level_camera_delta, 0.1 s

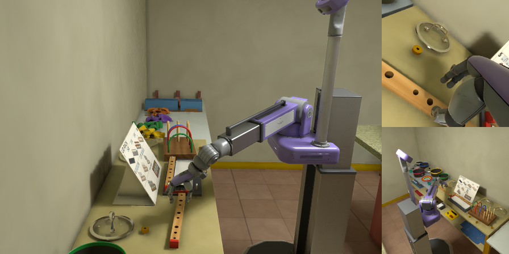R -32 727 1341, -1 100 0, -100 -1 6, 45, tips 15 18 122, 24 78 123, 6 78 123, -8 32 78, -18 32 70. Base. Camera 1659, 1 29 96, 100 -2 0

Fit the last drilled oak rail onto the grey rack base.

R501499493499500500501t500500500i500500500m500500500r500500499l500500500 B500500500
